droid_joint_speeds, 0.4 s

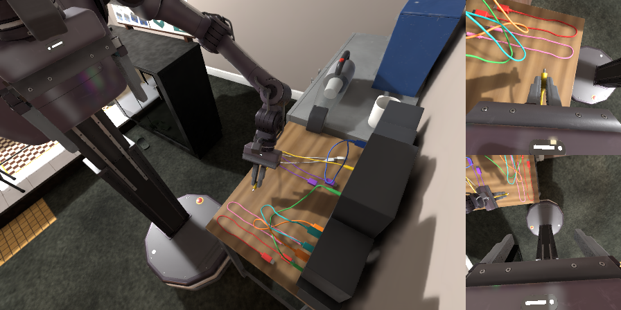R joints 155 16 -111 124 -50 50 -156, 308 -5 495, 0 0 -100, 0 -100 0, 110. L joints -1 48 -23 90 -61 -8 7, 377 224 58, 9 -54 -83, -98 -17 0, 9. Torso joints 874. Base. Camera 627 -61 676, -49 41 -77, 77 61 -16

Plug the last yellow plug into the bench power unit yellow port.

[0.00, 0.00, -0.01, 0.00, 0.00, 0.00, -0.01, 0.00, -0.52, 0.25, 0.61, 0.24, 0.21, 0.13, 0.51, 1.00, -0.001, 0.000, 0.000, 0.000]
